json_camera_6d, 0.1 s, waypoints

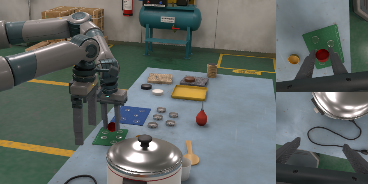R -159 118 1237, -2 94 35, -17 34 -93, 128. L -107 139 1633, 2 88 47, -95 -13 28, 39. Camera 757, 2 -94 -35
{"right": {"position": [-0.159, 0.118, 1.237], "rotation": [0.985, 0.080, -0.154, -0.172, 0.338, -0.925], "gripper": 0.128}, "left": {"position": [-0.107, 0.139, 1.633], "rotation": [-0.306, 0.455, -0.837, -0.952, -0.131, 0.277], "gripper": 0.039}}

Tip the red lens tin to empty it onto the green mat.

{"right": {"position": [-0.159, 0.118, 1.237], "rotation": [0.985, 0.079, -0.154, -0.172, 0.337, -0.926], "gripper": 0.128}, "left": {"position": [-0.089, 0.145, 1.619], "rotation": [-0.236, 0.268, -0.934, -0.971, -0.102, 0.216], "gripper": 0.036}}
